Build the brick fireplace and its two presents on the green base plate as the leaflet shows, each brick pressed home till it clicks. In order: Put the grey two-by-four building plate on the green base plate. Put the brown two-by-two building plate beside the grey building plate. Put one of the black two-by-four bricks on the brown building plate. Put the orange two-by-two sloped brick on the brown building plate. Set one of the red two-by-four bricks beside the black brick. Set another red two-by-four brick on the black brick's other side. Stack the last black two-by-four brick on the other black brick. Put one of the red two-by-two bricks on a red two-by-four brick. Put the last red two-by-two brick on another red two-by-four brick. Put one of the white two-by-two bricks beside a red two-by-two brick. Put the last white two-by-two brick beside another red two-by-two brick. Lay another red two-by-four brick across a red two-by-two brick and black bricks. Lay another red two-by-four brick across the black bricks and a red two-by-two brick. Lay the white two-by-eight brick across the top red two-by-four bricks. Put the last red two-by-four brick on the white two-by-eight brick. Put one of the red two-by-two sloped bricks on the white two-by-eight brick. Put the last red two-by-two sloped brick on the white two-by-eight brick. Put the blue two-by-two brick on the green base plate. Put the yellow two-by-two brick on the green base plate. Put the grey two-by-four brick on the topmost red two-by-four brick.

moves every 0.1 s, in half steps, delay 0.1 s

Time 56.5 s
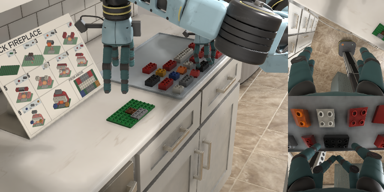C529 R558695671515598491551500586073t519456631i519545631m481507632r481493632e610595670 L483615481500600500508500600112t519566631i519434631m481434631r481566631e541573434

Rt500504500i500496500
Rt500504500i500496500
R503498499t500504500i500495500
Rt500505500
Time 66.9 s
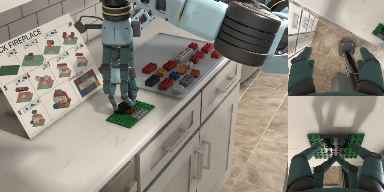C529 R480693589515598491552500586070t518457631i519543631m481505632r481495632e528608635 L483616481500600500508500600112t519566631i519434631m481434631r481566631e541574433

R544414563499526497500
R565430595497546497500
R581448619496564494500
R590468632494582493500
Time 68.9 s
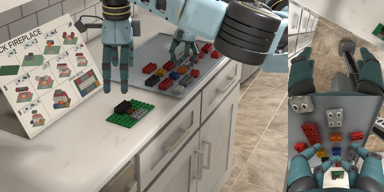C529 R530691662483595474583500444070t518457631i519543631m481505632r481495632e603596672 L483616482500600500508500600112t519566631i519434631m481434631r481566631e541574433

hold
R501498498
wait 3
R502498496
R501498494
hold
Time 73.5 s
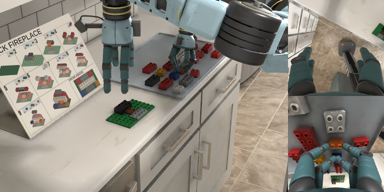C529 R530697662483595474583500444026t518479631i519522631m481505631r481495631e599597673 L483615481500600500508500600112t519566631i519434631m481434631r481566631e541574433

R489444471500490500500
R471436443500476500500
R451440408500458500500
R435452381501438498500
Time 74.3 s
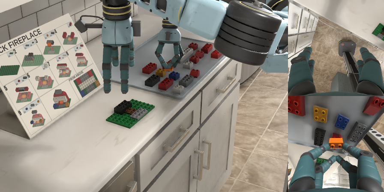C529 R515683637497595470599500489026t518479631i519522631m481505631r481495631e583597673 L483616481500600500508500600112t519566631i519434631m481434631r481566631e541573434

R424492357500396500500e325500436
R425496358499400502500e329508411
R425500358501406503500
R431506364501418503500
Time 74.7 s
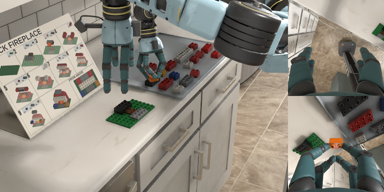C529 R502682613515595474588499548026t518479631i519522631m481505631r481495631e553598664 L483616481500600500508500600112t519566631i519434631m481434631r481566631e541574433

R439512377501432503500
R451518399499450502500
R462526422498466504500
R476530450498480504500
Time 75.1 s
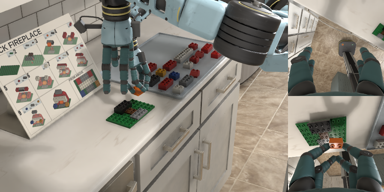C529 R491684591524596483559499581026t518479631i519522631m481505631r481495631e533601645 L483616481500600500508500600112t519566631i519434631m481434631r481566631e541573433

R487530475
R497522492
hold
hold
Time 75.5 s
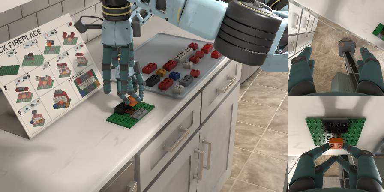C529 R487689585525596485551500586026t518479631i519522631m481505631r481495631e529605637 L483616481500600500508500600112t519566631i519434631m481434631r481566631e541573433

R501500503
R501500503
hold
hold
hold
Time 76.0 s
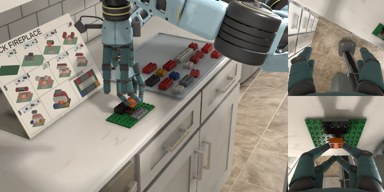C529 R487689585524596485552500586026t518479631i519522631m481505631r481495631e529605637 L483616481500600500508500600112t519566631i519434631m481434631r481566631e541573433

R503498503
R505500504
hold
hold
hold
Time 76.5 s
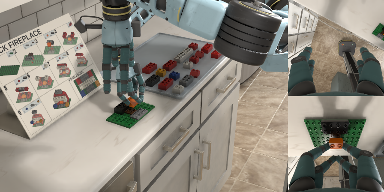C529 R487690585524596485552500585026t518479631i519522631m481505631r481495631e529605637 L483616481500600500508500600112t519566631i519434631m481434631r481566631e541573433

R501502503t500514495i500478492m500477487r500523487
R499506502501502498500t500523490i500466483m500466476r500534476
R500514500t500526487i500462478m500463470r500538470
R502520501i500461478m500463470
R502520501t500525488
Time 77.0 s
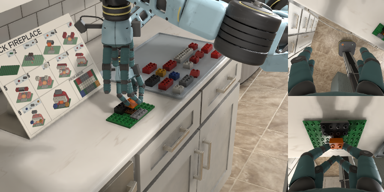C529 R487691585525596485553499585025t518481630i519522631m481505631r481495631e529606636 L483616481500600500508500600112t519566631i519434631m481434631r481566631e541573433

R504516502i500461477
R502510501
hold
hold
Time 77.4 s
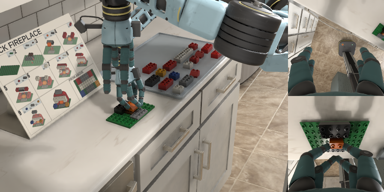C529 R487694585525596485553499585025t518481630i519522631m481505631r481495631e529608635 L483616481500600500508500600112t519566631i519434631m481434631r481566631e541573433

hold
R504498502
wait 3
R500500500501498498500
R496500498503498499500
R496502498
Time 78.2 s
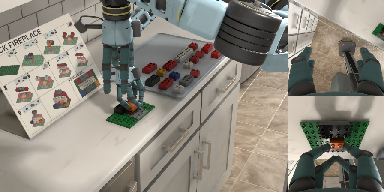C529 R487694585526596486552499585025t518481630i519522631m481505631r481495631e528608634 L483616481500600500508500600112t519566631i519434631m481434631r481566631e541573433

R498504499
hold
R503500503
R505498504
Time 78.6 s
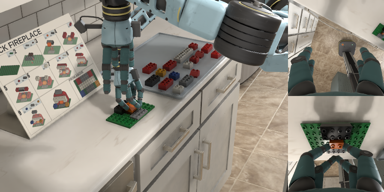C529 R486695585526596486552498585025t518481630i519522631m481505631r481495631e528608634 L483616481500600500508500600112t519566631i519434631m481434631r481566631e541573433

R507498505
R504500500
R501500494
R498500495
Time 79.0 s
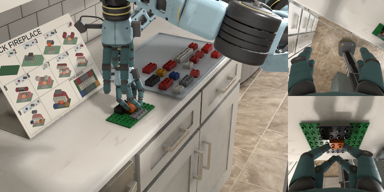C529 R487695585526596486552498585025t518481630i519522631m481505631r481495631e528608634 L483616481500600500508500600112t519566631i519434631m481434631r481566631e541573433

R496500500
R500502504
R505504504
R507514505500500500500
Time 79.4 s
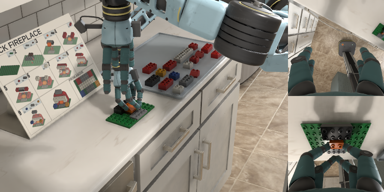C529 R486695585526596486552498585025t518481630i519522631m481505631r481495631e528609633 L483616481500600500508500600112t519566631i519434631m481434631r481566631e541573433

R505522502
R505524502
R505516502
R505506502
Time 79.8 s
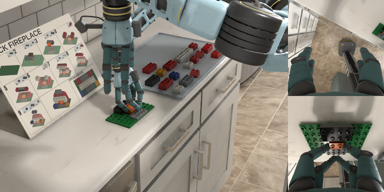C529 R486696585525596487552498585024t518481630i519521630m481505631r481495631e528609633 L483615481500600500508500600112t519566631i519434631m481434631r481566631e541573433

R505498502
R505496502
hold
hold
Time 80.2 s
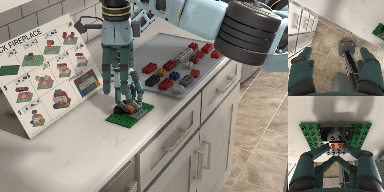C529 R486696585526596487552498585025t518480630i519521630m481505631r481495631e528609633 L482616481501600500508500600112t519566631i519434631m481434631r481566631e541573433

hold
hold
hold
hold
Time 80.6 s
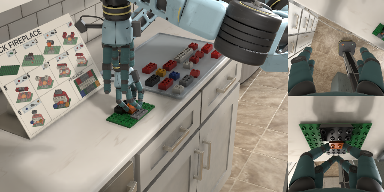C529 R486696585526596487552498585025t518481630i519521630m481505631r481495631e528609633 L483615481500600500508500600112t519566631i519434631m481434631r481566631e541573433

Rt500490500i500500499
R502498501t500473502i500516502
Rt500472502
Rt500472499i500516502
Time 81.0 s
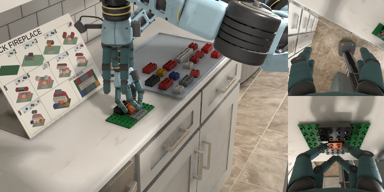C529 R486696585526596486552498585045t518465631i519526631m481505631r481495631e528609633 L483616481500600500508500600112t519566631i519434631m481434631r481566631e541573433

Rt500487498i500516500
Rt500498499i500514499
Rt500504501i500511499
hold
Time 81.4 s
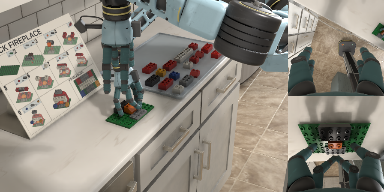C529 R486696585526596487552498585081t518449630i519546632m481505631r481495631e528609633 L483616481500600500508500600112t519566631i519434631m481434631r481566631e541573433

hold
R504488502
R507474505
R520460524
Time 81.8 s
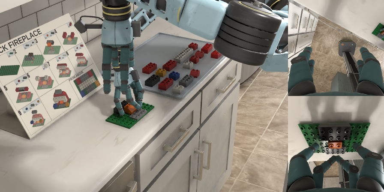C529 R486695585526596487552498585081t518451631i519548631m481505631r481495631e528609633 L483616481500600500508500600112t519566631i519434631m481434631r481566631e541573433

R537454549502500501500
R560458581501500503500e546458588
R582466606503500503500
R596476624502498505500
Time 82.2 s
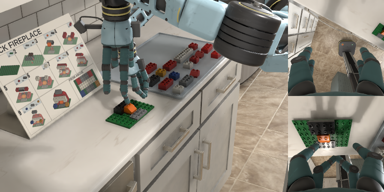C529 R494687596524596488552498585081t518451631i519549631m481505631r481495631e535601648 L483616481501600500508500600112t519566631i519434631m481434631r481566631e541573433

R603482629504498506500
R604490631504498506500
R604494631504498506500
R604498631504498506500
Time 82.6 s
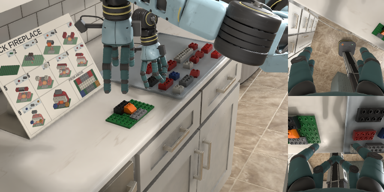C529 R509685616519597489551499586081t518451631i519549631m481505631r481495631e550598662 L483615481500600500508500600112t519566631i519434631m481434631r481566631e541573433

R605500632506498507500
R606500630508498508500
R606500630508498508500
R605500632508498508500e663502502
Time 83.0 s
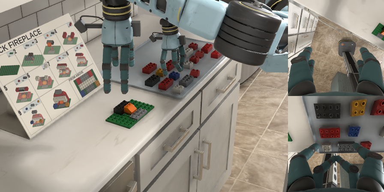C529 R526685638514599492551500586081t518451631i519549631m481505631r481495631e577597673 L483615481501600500508500600112t519566631i519434631m481434631r481566631e541573433

R605500632507498510500e663504487
R604500631505498509500e652504473
R606500630505498509500e637500462
R605500632506498507500e614492459
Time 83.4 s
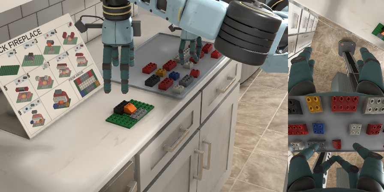C529 R543685660508600495550501587081t518451631i519549631m481505631r481495631e605597672 L483615481500600500508500600112t519566631i519434631m481434631r481566631e541574433

R605502632508498508500e596492457
R604504631508498508500e577492460
R602506626e559500465
R595510616505500504500
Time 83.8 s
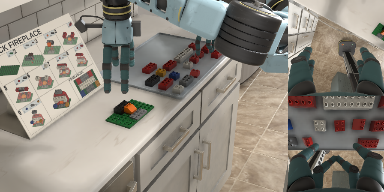C529 R560685682503600497549501587081t518451631i519549631m481505631r481495631e623596664 L483615481500600500508500600112t519566631i519434631m481434631r481566631e541574434

R584516603505500504500
R567524585
R551528562
R531526538
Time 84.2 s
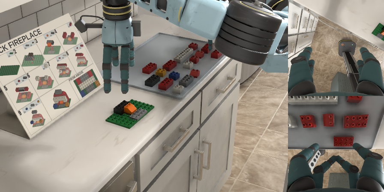C529 R574689699500600499549501587081t518451631i519549631m481505631r481495631e628597661 L483615482500600500508500600112t519566631i519434631m481434631r481566631e541573434

R516524518e495514502
R507514505502500501500e497512501
hold
hold
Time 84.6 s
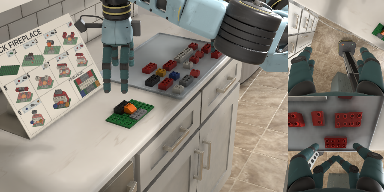C529 R576692703500600499549501587081t518451631i519549631m481505631r481495631e627598661 L483615482500600500508500600112t519566631i519434631m481434631r481566631e541573434

hold
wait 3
R502500496
hold
hold
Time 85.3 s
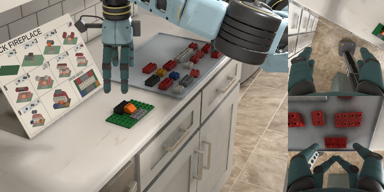C529 R576693703500600500549500587081t518451631i519549631m481505631r481495631e627599661 L483615482500600500508500600112t519566631i519434631m481434631r481566631e541573434

hold
R503512497t500505500i500496500m500480488r500520488
R504524495m500501500r500499500
R504534495i500496500m500501500r500499500
R503532497t500505500i500495500m500501500r500499500
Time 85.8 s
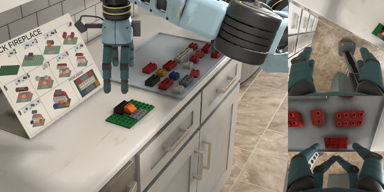C529 R576695702500600499549500587076t518454631i519546631m481506631r481495631e627599662 L483615481500600500508500600112t519566631i519434631m481434631r481566631e541573434

R501522498t500505500i500495500
R503510499502500501500t500505500i500495500m500499499
Rt500505500i500495500
Rt500505500i500495500
